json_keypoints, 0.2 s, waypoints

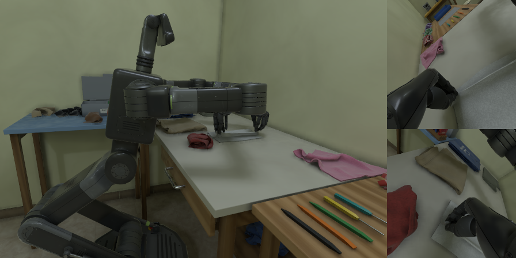R 414 110 848, 1 -5 -100, -23 97 -5, 0, tips 16 40 126, 22 54 126, 6 52 127, -11 43 120, -27 49 109. L 632 148 845, 0 -2 -100, -23 97 -2, 0, tips 14 -46 123, 22 -50 125, 4 -46 124, -13 -47 122, -28 -49 110. Base. Camera 105 -900 1139, 17 95 -26, 99 -17 4
{"right": {"points": [412.6, 115.7, 967.8, 416.5, 100.3, 848.4, 412.0, 119.8, 847.4], "thumb": [15.5, 39.5, 125.8], "index": [22.1, 53.8, 126.4], "middle": [6.3, 51.6, 127.1], "ring": [-11.3, 43.2, 119.7], "little": [-27.3, 48.9, 109.2]}, "left": {"points": [631.7, 150.4, 965.4, 629.7, 158.2, 845.3, 634.4, 138.7, 845.6], "thumb": [14.3, -45.8, 122.6], "index": [21.6, -49.5, 125.4], "middle": [4.2, -46.4, 123.8], "ring": [-12.6, -46.8, 121.8], "little": [-27.6, -48.6, 109.7]}, "base": [0.0, 0.0, 0.000]}

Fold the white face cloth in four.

{"right": {"points": [413.7, 113.4, 960.9, 417.8, 95.9, 841.8, 413.4, 115.4, 840.5], "thumb": [19.5, 77.4, 107.1], "index": [19.2, 33.6, 117.0], "middle": [4.6, 38.2, 119.7], "ring": [-11.1, 42.9, 119.5], "little": [-27.2, 48.8, 109.2]}, "left": {"points": [632.8, 143.5, 958.2, 630.8, 151.8, 838.1, 635.3, 132.3, 838.3], "thumb": [19.4, -72.5, 107.9], "index": [18.9, -30.8, 116.7], "middle": [4.8, -40.5, 120.2], "ring": [-12.6, -46.7, 121.8], "little": [-27.5, -48.6, 109.7]}, "base": [-0.2, 0.1, 0.000]}
